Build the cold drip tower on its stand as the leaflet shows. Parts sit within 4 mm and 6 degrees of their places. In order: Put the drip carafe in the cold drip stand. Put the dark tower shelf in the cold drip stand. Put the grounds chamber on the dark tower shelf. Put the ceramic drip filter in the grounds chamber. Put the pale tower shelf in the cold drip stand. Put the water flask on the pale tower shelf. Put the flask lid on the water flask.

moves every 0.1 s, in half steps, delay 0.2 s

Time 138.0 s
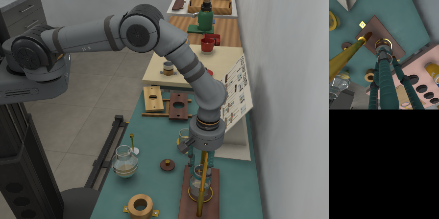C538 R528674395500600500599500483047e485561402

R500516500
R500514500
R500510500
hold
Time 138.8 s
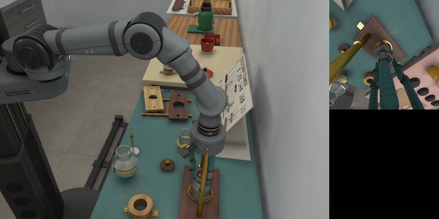C538 R528678395500600500599500483048e486564402

hold
R500500500
hold
hold
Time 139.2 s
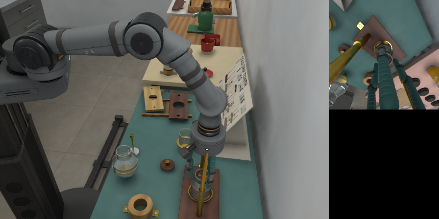C538 R528679395500600500599500483066e486564402

hold
R500480500
R498458500
R492446500
R480446502
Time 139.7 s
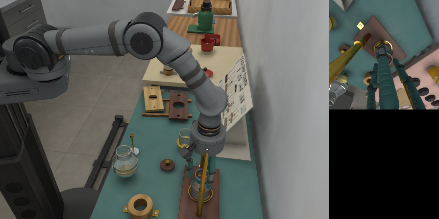C538 R528674395500600500599500483066e485560402

R456452508e462446500
R434464518e452448502
R432478540
R444490568502498502500
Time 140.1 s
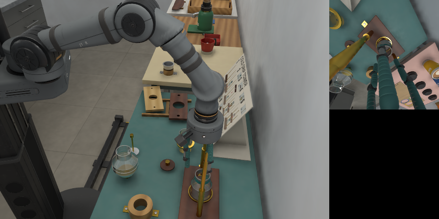C538 R520664397501600499599499483066e477549403

R465504592
R481512604500498502540
R491516610500498502540
R495518610500496502540
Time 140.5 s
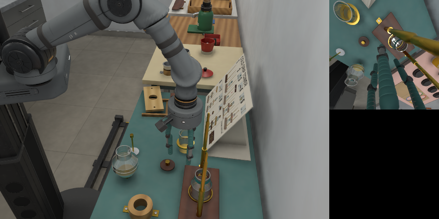C538 R512664411501600500599499484066e475543413

R501520608502496500540
R505522608502496500540
R507520608500498500540
R509520608500498500500
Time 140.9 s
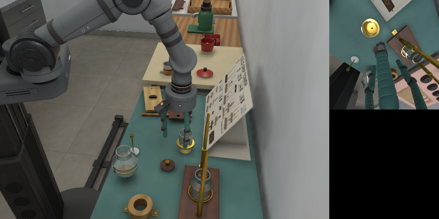C538 R511668438500600500599500487097e478546430

R509520610502496500500e511530574
R511522608502496500500e509532572
R511520606500496500500e507530574
R513520608500496500500
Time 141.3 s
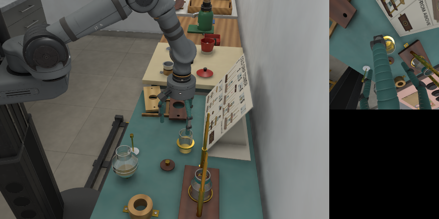C538 R512672459499600500599500488127e481552447

R515522608502496498500
R515524608502496498500
R513524606
R515524606
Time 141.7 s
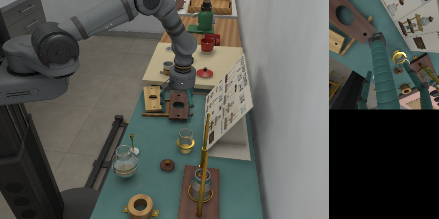C538 R515678485500600500600500491128e483559463

R515528606500498498500
R515534604500496498500
R513538598
R513542584
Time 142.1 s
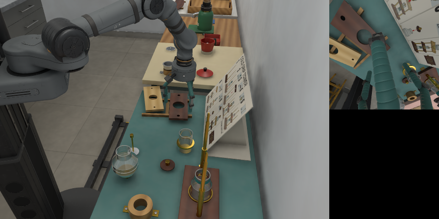C538 R518684508499600499600501493128e485570481

R508540558
R506534532
R504520512
hold
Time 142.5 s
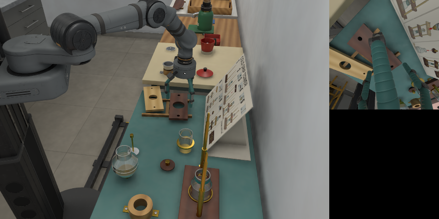C538 R519692521499600499600500493128e486581491

hold
hold
R498508500502500500500
R496518500
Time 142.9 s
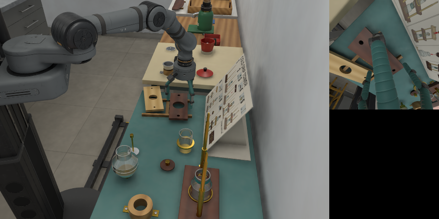C538 R520693521500600500600500493128e485582491

R498526500
R500530500
R500532500
R500528502
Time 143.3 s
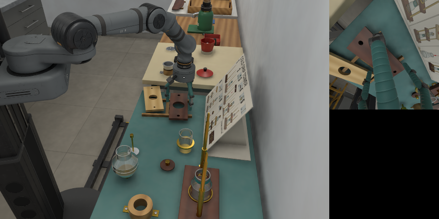C538 R519697521500600500600500493128e486586491

R500518500
hold
hold
hold
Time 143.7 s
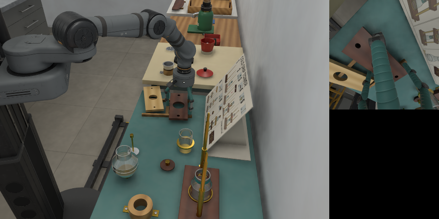C538 R519702522500600500600500493128e486589492

hold
R500500500500500500484
hold
hold
hold
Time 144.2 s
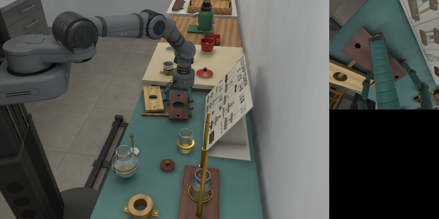C538 R519702522500600500600500493122e486589492

hold
hold
hold
hold
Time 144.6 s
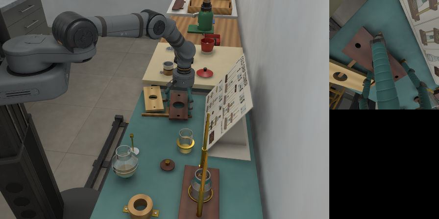C538 R519702522500600500600500493121e486589492

R500480498
R500458494
R502436474e500444470
R500426450
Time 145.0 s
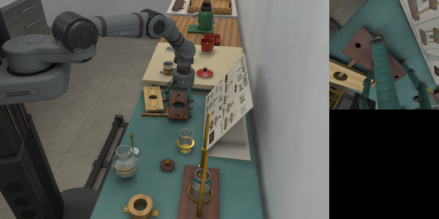C538 R519698521501600501600499493121e485585491

R499420430
R499422422
R499422420
R499424418498502502500
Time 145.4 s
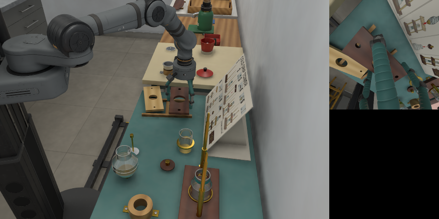C538 R520682508501600501600499493121e485568479

R499426414498504502500
R499428412
R499430412500504502500
R501430414
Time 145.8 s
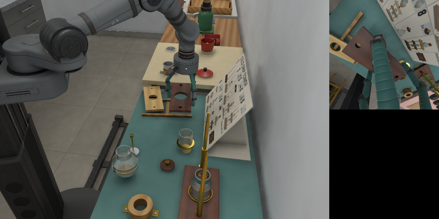C538 R519668492501600501600499492121e482552465

R501430414498504502500
R501430412
R501432412498502502500
R501432412500504502500
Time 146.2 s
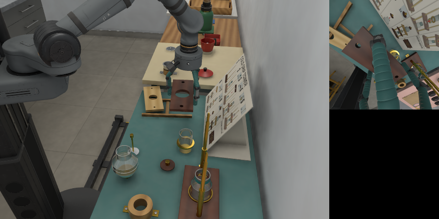C538 R520652474501600501599499489121e478539450

R503432412
R505432410498504502500
R505436410
R507438410e478480444
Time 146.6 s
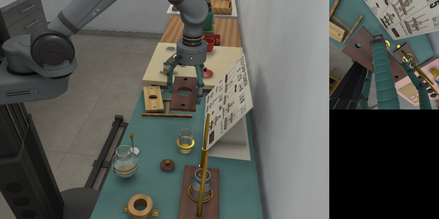C538 R520636452500600501599500487121e473530436

R511446404500502500500
R515454400500504500500
R521466398
R525478398498504502500
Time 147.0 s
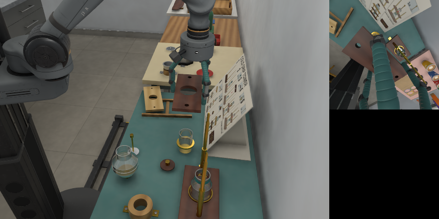C538 R523624431500600501599500485121e469526424

R527490394
R529500394
R527508398
R525514408
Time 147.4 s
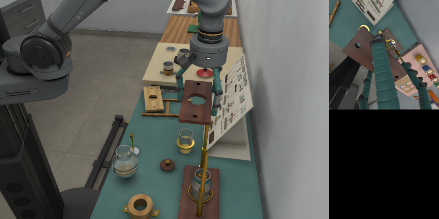C538 R528621409499600500599501484121e473530413

R520522436
R512526464
R504516486
R500504496
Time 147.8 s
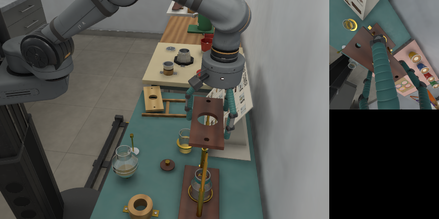C538 R532625395499600501599501484121e477536406

hold
hold
R500506500500502500500
R500514500
